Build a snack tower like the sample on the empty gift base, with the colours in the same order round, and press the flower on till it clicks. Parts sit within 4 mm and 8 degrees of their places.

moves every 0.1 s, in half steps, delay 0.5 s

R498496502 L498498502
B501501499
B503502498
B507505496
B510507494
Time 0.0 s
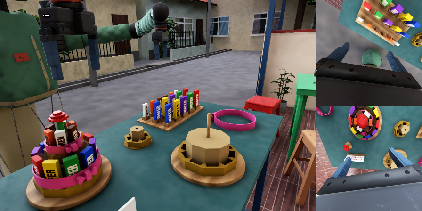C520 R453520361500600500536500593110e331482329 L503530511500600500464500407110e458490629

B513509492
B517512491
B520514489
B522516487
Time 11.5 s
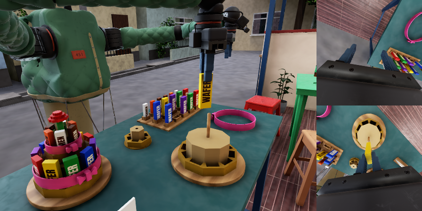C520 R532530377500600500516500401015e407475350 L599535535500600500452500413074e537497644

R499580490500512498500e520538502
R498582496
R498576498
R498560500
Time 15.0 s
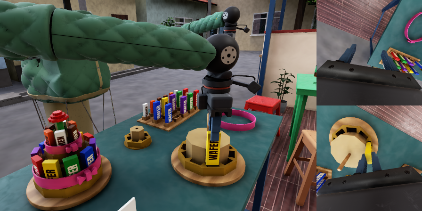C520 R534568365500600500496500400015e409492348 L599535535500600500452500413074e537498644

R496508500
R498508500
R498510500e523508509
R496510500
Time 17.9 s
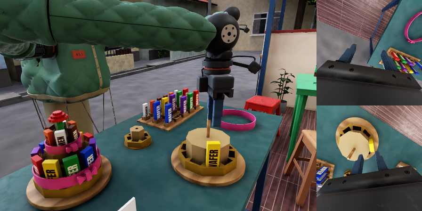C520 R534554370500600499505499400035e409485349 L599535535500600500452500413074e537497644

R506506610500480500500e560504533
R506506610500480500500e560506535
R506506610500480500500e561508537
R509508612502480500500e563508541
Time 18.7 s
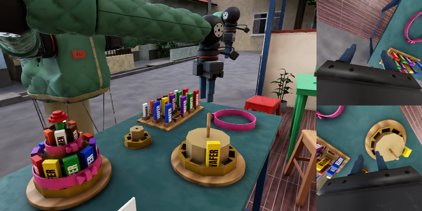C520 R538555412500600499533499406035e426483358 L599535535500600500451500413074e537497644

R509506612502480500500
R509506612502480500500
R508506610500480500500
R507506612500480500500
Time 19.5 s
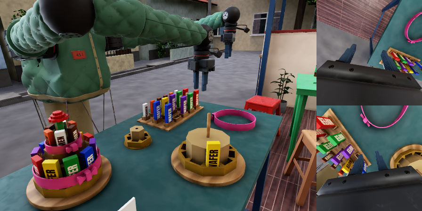C520 R543559459500600500559500419035e451485378 L599535535500600500452500413074e537498644

R504506572500486500500e541518558
R502512554502488500500e534518548
R500524536502490500500e524526534
R498526518500492500500e519532524
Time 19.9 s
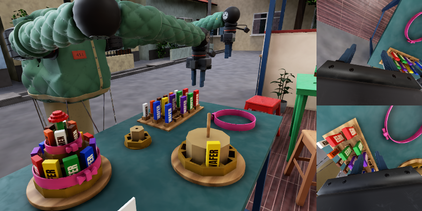C520 R546561483500600500569500428035e462486392 L599535535500600500451500413074e537497644

R497524508e512528515
R498514500500498498500
hold
R496496500
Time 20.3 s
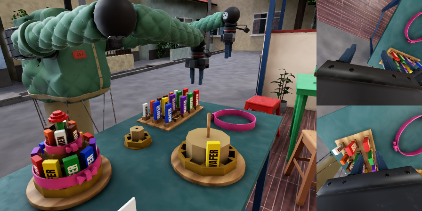C520 R547564497500600500576500435035e468488401 L599535535500600500451500413074e537497644

hold
hold
R498508498
R498520496
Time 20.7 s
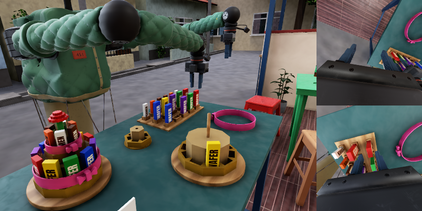C520 R547569499500600500578500438035e469490402 L599535535500600500451500413074e537497644

R498528498
R498528498
R496524500
R496514500
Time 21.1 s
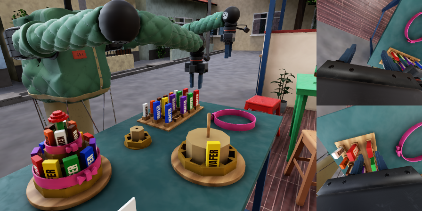C520 R547568499500600500578500438035e469491402 L599535535500600500452500413074e537497644

R496504500
hold
R498498500502500500477
hold
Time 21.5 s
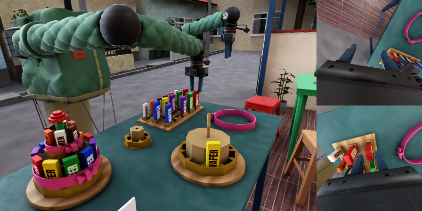C520 R547575499500600500578500438035e469494402 L599535535500600500451500413074e537497644

hold
hold
hold
hold
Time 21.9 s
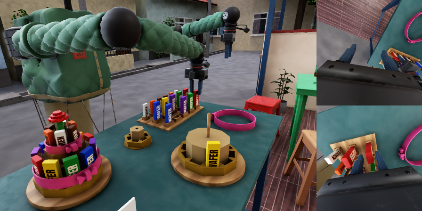C520 R547576499500600500578500438035e469495402 L599535535500600500451500413074e537497644

R496496498500500500495
hold
hold
hold
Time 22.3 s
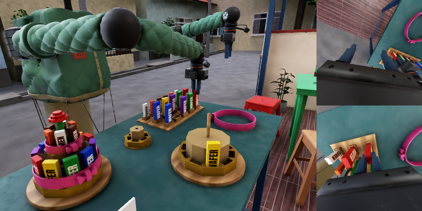C520 R547577499500600501578500438015e469495402 L599535535500600500452500413074e537497644

R498482500
R498464500
R498442500
R496426498
R496410498500504500500
R497406494500512500500
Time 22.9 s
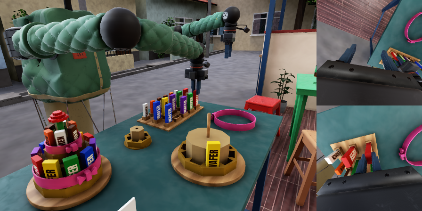C520 R547576499500600501578500438015e469495401 L599535535500600500452500413074e537497644

R494414483500520500500
R492432467500526500500
R488452447500528500500
R484470427500528500500
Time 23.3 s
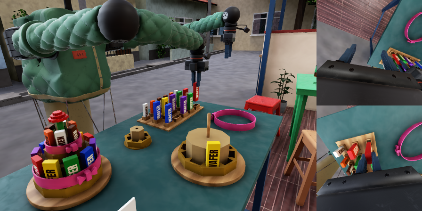C520 R547561499500600501578500437015e468487401 L599535535500600500452500413074e537497644

R480486412500528502500
R478494398500530502500e457500444
R478498392498532500500
R475498390498532500500
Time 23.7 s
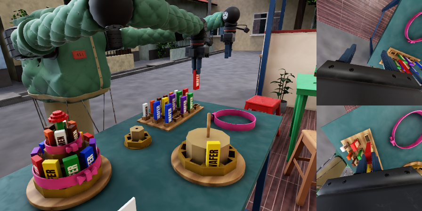C520 R546547492500600500565500424015e463479396 L599535535500600500451500413074e537497644

R476500392500532500500
R478500392500532500500
R478500392500530500500
R477498388498532500500e446504454
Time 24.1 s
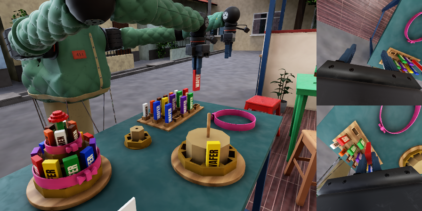C520 R542545471500600500547500412015e452477382 L599535535500600500452500413074e537497644

R477498390498532500500e449504460
R478498392500532500500e449506461
R478500392500530500500
R477498390500532500500
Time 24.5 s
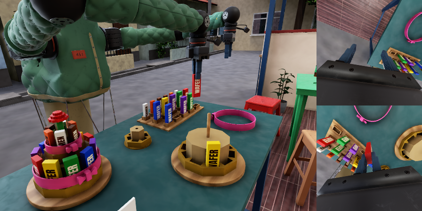C520 R538546448500600500525500403015e438477369 L599535535500600500452500413074e537497644

R478500392500530500500
R477500390498530500500
R477500390498532500500
R476500392500532500500e457508477
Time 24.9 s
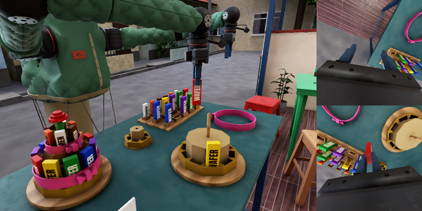C520 R533546424500600500502500400015e425477359 L599535535500600500452500413074e537498644

R476500392500532500500
R478498394498530500500
R481506408498528500500
R483514421500528500500
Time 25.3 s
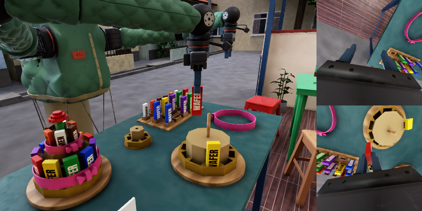C520 R529547401500600500479500402015e412479351 L599535535500600500452500413074e537498644

R485528439500526498500
R489542453500526498500
R493546475498520500500e510520501
R497544488498516500500
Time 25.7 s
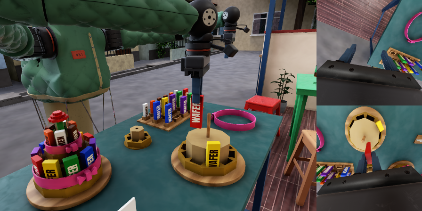C520 R525548378500600500457500410015e402480347 L599535535500600500452500413074e537497644

R498538500
R498536502500504500500
R498530502
R500520502
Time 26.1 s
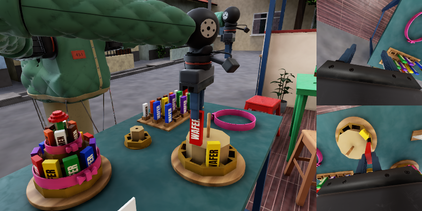C520 R523556368500600500441500419015e399484345 L599535535500600500452500413074e537497644

R498508500
hold
hold
hold
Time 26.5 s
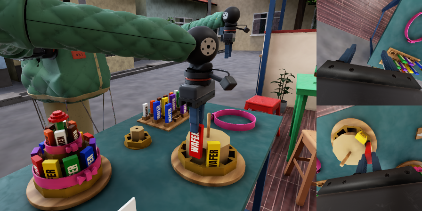C520 R523564368499600499438499422015e400487345 L599535535500600500452500413074e537497644

R498498500
hold
hold
hold
R498498500
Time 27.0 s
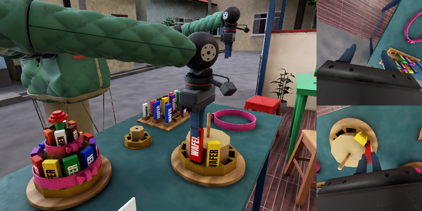C520 R523566368500600499438499422015e400487345 L599535535500600500452500413074e537497644

R498500502
R500502504
R498506502
R498508500
R498508498
R496508498
R496508500
